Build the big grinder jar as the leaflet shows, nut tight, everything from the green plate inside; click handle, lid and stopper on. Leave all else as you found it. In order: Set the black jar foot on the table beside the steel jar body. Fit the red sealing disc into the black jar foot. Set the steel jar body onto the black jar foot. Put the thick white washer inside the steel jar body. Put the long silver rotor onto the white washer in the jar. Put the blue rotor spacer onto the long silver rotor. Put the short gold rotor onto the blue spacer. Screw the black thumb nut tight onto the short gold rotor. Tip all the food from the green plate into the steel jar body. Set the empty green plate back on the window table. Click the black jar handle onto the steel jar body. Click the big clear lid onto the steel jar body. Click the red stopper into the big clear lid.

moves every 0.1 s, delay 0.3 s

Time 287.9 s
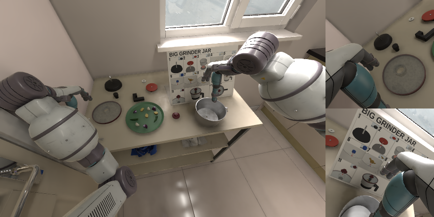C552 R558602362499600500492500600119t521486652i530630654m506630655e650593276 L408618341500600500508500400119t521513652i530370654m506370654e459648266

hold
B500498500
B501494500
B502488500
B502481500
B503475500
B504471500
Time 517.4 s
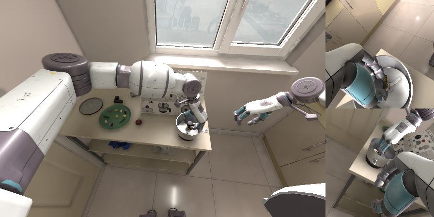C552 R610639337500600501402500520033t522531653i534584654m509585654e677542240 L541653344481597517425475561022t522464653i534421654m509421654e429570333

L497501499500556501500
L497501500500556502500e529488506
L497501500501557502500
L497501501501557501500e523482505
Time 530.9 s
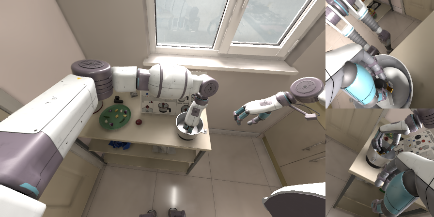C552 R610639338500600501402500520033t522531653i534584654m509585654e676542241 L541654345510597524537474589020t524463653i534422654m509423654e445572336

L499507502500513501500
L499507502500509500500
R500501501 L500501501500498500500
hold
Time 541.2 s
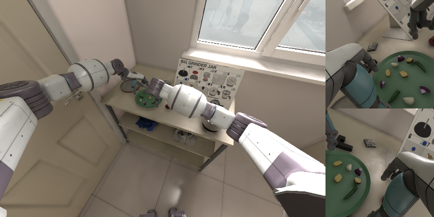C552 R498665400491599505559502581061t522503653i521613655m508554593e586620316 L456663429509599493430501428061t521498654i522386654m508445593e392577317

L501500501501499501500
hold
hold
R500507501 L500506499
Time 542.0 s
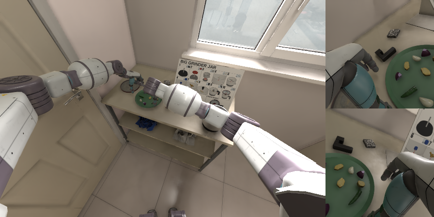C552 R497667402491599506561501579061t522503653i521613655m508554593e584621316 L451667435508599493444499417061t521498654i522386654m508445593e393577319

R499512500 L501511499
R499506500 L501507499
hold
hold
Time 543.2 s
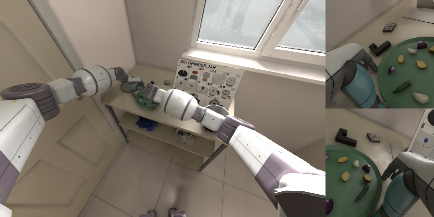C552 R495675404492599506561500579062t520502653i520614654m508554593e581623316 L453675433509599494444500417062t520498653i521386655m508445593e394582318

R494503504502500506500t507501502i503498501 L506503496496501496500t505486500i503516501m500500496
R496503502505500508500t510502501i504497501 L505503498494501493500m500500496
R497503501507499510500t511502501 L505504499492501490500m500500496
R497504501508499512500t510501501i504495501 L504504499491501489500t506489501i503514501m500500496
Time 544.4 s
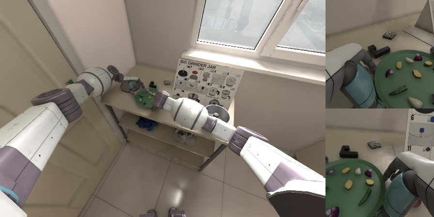C552 R494675405463589527561502579061t515502652i520612654m508554587e594630304 L453674433537589474445499417059t515495653i519387655m508445580e409591322

R495491503m500501501 L506492498m500500498
Rt507502501i502498500m500500503 Lt506493501i502508501
Rm500500504 L507500495t506495501i502507501
Lt506496501i502505501
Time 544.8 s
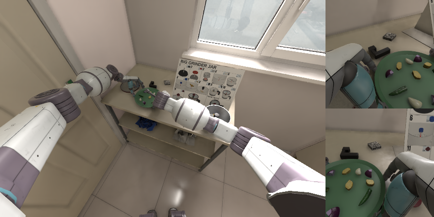C552 R494673404463589527561502579062t514502652i519614654m508555584e595629303 L453672432538589473445498416058t515495653i519388655m509445580e407590320

Ri502499501m500500503 Lt506497501
R495492503499499498500t507502501 L507496496501501501500t507496501m500500501
R494483503497499496500m500500502 L508487495503501504500t507493501i503509501
R493472503496500495500 L508475495504502506500t507489501i503513501e473478495
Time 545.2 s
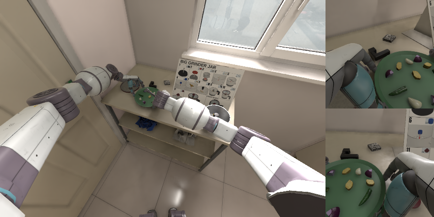C552 R494673404462589527561502579062t514502652i519614654m508554588e595629304 L453671432538589474445498416059t515495653i519387655m509445579e406590320

R493466502495500494500m500500501 L508469494504502506500m500500499e473472496
R497462502495499493500t508503502i503497501 L512465493504501506500t507491501i503511501e474470496
R503460502495498493500i503496501m500500499e497478520 L517463491504500506500t507493501i503509501e476469495
R511462499496498496500t508504501i502495501m500500498e508480514 L524465488503500504500t506495501i502506501m500499499e482471497
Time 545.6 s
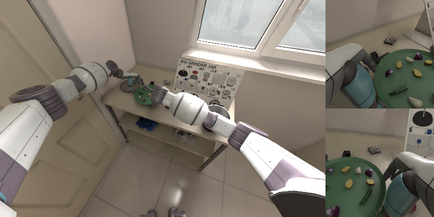C552 R494663404470593522561501579062t513502652i519614654m508554590e592625309 L453662432530593479445499416058t515494653i519388655m509445580e396581318

R519465495499498498500t508508501i503491501m500500496 L531469485t507496501i503505501
R527473492500497500500t508515501i503484501m500500496 L538476483500501500500t507497501m500500501
R531478491t509519501i504480501m500500496 L541480483500500499500t507495501i503508501
R533483491501498500500t508516501i503484501m500500496e534490489 L544485482t507493501i503510501
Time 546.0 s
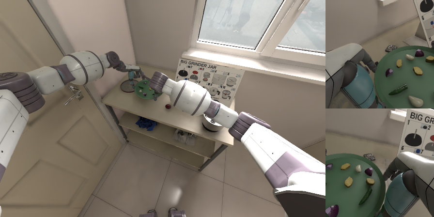C552 R501648403477596517560501580062t513502652i519614654m508554588e596618314 L460647429524596484447499415059t515494653i519387654m509444579e387569317

R533488489501497500500t509511501i503489501m500500496e535489487 L545491480500501499500t507492501
R535491489501497500500t509507501i503492501m500500496e536491483 L546493480500500499500t507493501m500500499e507487507
R535494489t509505501i503494501m500501497e535491481 L547496480500500499500t507494501i503508501e510488508
R535496489501497500500t509504502i503496501m500501499e535490480 L547498480t507495501i503507501e512491509
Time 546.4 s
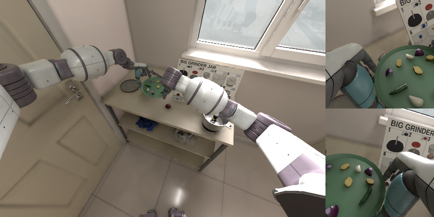C552 R516641398477596517558500582060t513504652i519613654m508555583e611614309 L475641424524596486449500414058t515495653i519387654m509444580e387563318

R536497489t509503502i503497501m500500502e535489478 L547499480501501498500t507496501i503506501e513492509
R535498489501497500500t509503501m500499504e534489476 L547500480m500500501
R535497489502497499500t509505501i503494501m500499504e534486475 L546499479501501498500i503506501
R535498488t509510501i503490501m500500502e533484475 L546500479501500498500m500500502
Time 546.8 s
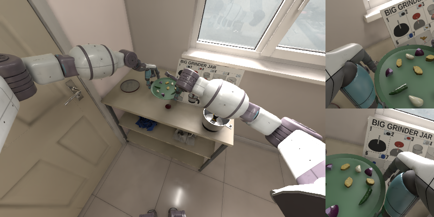C552 R533640393477596517556499583062t513502653i519614654m508555581e627610299 L491640418526596488451502413059t515495653i519387654m509444579e390558321

R535498488502498500500t508513501i503486501m500501499e533483474 L547500479501500499500t507495501i503508501m500500501
R535498489502497500500t508511501i503489501m500500497 L546499479501501499500t507494501m500500499
R535499488502497500500t509507501i503492501m500500496 L547499479501501498500
R535497489502498500500t508505501i502494501m500501497 L547499479502500498500
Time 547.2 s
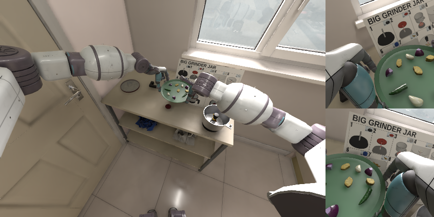C552 R551640387478596519554496584061t513503652i519613654m508555584e643603288 L508640412527596490453504412059t515495653i519387654m509445581e397554325

R535497488502498499500t508504502i502496501m500501500 L547499478502500498500t506495500e521507508
R534498488503497499500t508503502i502497501m500500502 L546500478502501498500i503507501e521509508
R534498488503497500500m500499504 L546499479502501498500t506497501i502506501e522512507
R535499488502497500500t509505501i503494501m500499504 L546500478502500498500t506498501i502504501m500500502e523515507
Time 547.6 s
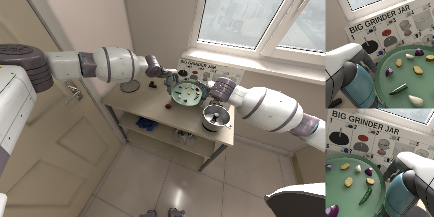C552 R568640382479596521552493585062t513502652i519614654m508556580e656593275 L525640405529596493456507411058t515495653i519387654m509445579e404557328

R535497489503497499500t509510501i503490501 L547498479502500498500t506499501m500501503e524514506
R534498488503497499500t509517501i504483501m500500499 L546500478502501498500i502503501m500501505e525516506
R534497488503498500500t509518501i504481501m500500497 L546499479503501498500i503505501e526517506
R534498488503497500500t508514501i503485501m500500496 L546499478503501498500t507496501i503507501e528517505
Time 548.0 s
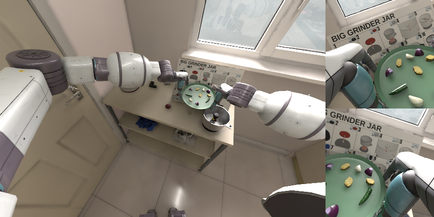C552 R585640377481595524550489586061t513503653i519614654m508554585e667579261 L541640399530595497458511410059t515495653i519386654m509445581e412562331

R533498488503497499500t509509501i503490501m500500497 L546498478502501497500t507493501i503510501m500499498e529516504
R530498490503497499500t508506501i502493501m500501497 L543498480502501497500m500500497e528514503
R526499491503497500500t508504501i502495501 L539500481503501498500t507495501i503508501m500500496e526513503
R519499493503498500500t508504502i502496501m500500501 L532500484t507496501i503506501m500499497
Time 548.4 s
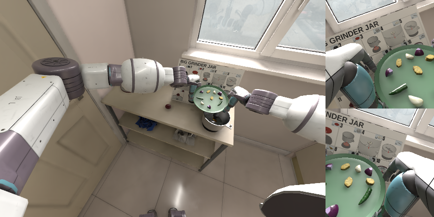C552 R602640371482595527548485587060t513504652i519613654m508555581e674561250 L558640393533595502460515410058t515495653i519387654m509445584e422569332

R513499495502498500500t508503501i502497500m500499503 L526500486502502499500t506498501i502504501m500499499
R505499498501498500500m500499505 L518499489i502503501m500500502
Rt509506501i503493501 L511499492500502499500m500501504
Rt509507501m500501500 Lt506495501i503508501
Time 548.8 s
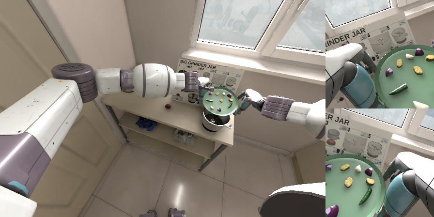C552 R614641368483594530546481587062t513502653i519614654m508555581e676549244 L569640389534594505461519410059t515495653i519387654m509444580e430574333

Rt508505501i502495501 Lt506490501i503513501m500500501
Rt508503501i502496501m500500499 L508498494500502499500t507485500i504518501m500500498
R495497501503499499500t508502501i502497501m500499502 L508497495502502498500t506487500i503516501m500499497
R496495502505499498500m500499503 L507495495504502497500t507489500i503513501m500499497
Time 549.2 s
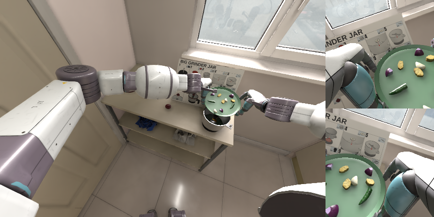C552 R615641367483594530546481587061t513503652i519614654m508555583e676548243 L570640388534594505462519410058t515494653i519387654m509445583e431575333

R495494501506499498500i502497500m500500504 L506494495506502496500t507494501i503509501m500499497
R494494500507499498500t508502501m500500503 L505495494507502496500t506496501i502506501
R493495499507499497500m500500503 L504496493506502497500t506498501i502504501m500501500
R493495498507499497500t508501501i502498501 L504495492506502497500t506499501i502503501m500501502
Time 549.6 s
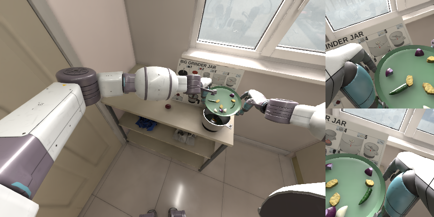C552 R615640367485593535546475585062t513502652i519614654m508554586e676547243 L571639389537592511462525411058t515494653i519388654m509444580e430578332

R493494498506499498500t508502501i502499501m500500502 L505494492506502496500m500501504e495509496
R493495499506499498500m500500502 L504495492506502496500m500500505
R493495499506499498500 L504495492505502497500t507495501i503507501
R493496498506499498500 L504496492505502497500t506491501i503511501m500499500
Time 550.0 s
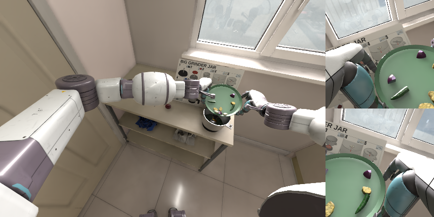C552 R615638366489590543544465583062t514502652i519614654m508554589e676547242 L570637388541589519463535414059t515496653i519387655m509445581e427583330

R493495499506499498500m500500501 L505495493506502497500t506489501i503513501m500500497
R493496499505499498500 L505497492505502497500t506490501i503511501
R493496498505499498500 L505496492505502497500t506492501i503509501m500500497
R493496498506499498500 L505496492506502497500t506494501i502507501m500499497
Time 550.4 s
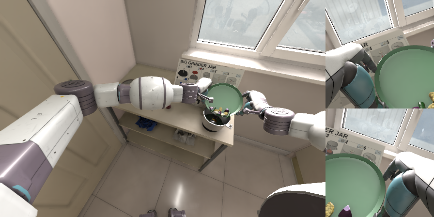C552 R615636366493586551542457580062t513502652i519614654m508554590e676547242 L570636387544586526465543417058t515495653i519388655m509445583e424588327

R493496498506499498500 L504496491506502497500t506496501i502505501
R492495498506499497500 L504495491506502497500m500500499
R492494497507499497500 L504494491507502496500m500501501
R492494496508499497500 L504494490508502496500t506492501i503510501e497517491
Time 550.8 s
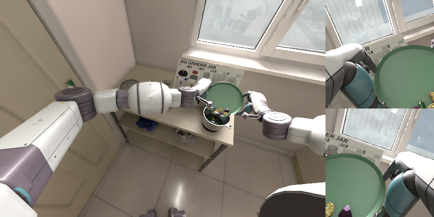C552 R614635365496582557541449576062t514502652i519614654m508554591e676547242 L569635386547582533466551421059t515495653i519388655m509444579e422594324

R491494495509499496500 L503495488509502495500t506488501i503513501e496519489
R491493495511499495500 L502493488510502494500t506487501i503514501m500499499
R491494494512499495500 L502494487512502494500t507489501i503512501
R490494493512499495500 L502494485513501494500t507491501i503510501
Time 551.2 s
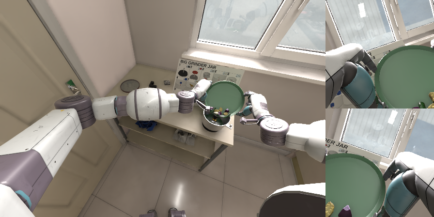C552 R613632363500575566537439570062t514502652i519614654m508554591e676549242 L568632384551575541469561427058t515495653i519388655m509445580e419601320

R490494492512499494500 L502494485513501494500i503509501e498530479
R490494491513499494500 L502494485513502493500t507492501i503508501e498527479
R490495492513499494500 L501495486513502493500t506493501
R490497492512499495500 L501497486512502494500i503507501
